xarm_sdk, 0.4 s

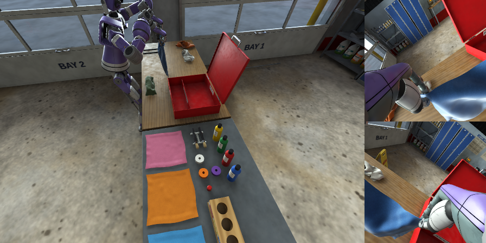R 373 -226 1202, -1 0 -100, 100 0 -1, 0, tips 15 40 125, 17 50 125, 6 45 63, -10 43 56. L 373 14 1203, 0 0 -100, -100 0 0, 0, tips 13 -43 122, 21 -51 124, 6 -45 63, -10 -43 56. Base. Camera 312 -1496 1734, 10 64 -76, 98 -18 -2
right.set_servo_cartesian([372.9, -225.6, 1202.1, -179.6, -0.2, 89.7])
right.set_gripper_position(0)
right.move_thumb(15.1, 40.0, 125.0)
right.move_index(17.1, 50.4, 125.4)
right.move_middle(6.3, 44.7, 62.9)
right.move_ring(-9.9, 42.6, 55.6)
left.set_servo_cartesian([372.6, 13.6, 1202.9, -180.0, 0.0, -90.3])
left.set_gripper_position(0)
left.move_thumb(12.8, -43.1, 122.2)
left.move_index(21.5, -51.3, 124.0)
left.move_middle(6.3, -44.8, 62.8)
left.move_ring(-10.0, -43.1, 55.8)
base.move(0.0, 0.0, 0.0)

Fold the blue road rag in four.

right.set_servo_cartesian([351.1, -227.6, 1185.9, -171.6, 0.1, 89.8])
right.move_thumb(17.1, 62.8, 115.4)
right.move_index(20.6, 29.3, 115.9)
right.move_middle(6.3, 44.4, 63.5)
right.move_ring(-9.9, 42.7, 55.6)
left.set_servo_cartesian([351.2, 16.7, 1186.7, -188.5, -0.2, -89.8])
left.move_thumb(17.2, -56.5, 116.3)
left.move_index(19.7, -37.2, 117.1)
left.move_middle(6.3, -44.7, 62.8)
left.move_ring(-10.0, -42.3, 56.3)
base.move(0.0, -0.1, 0.0)
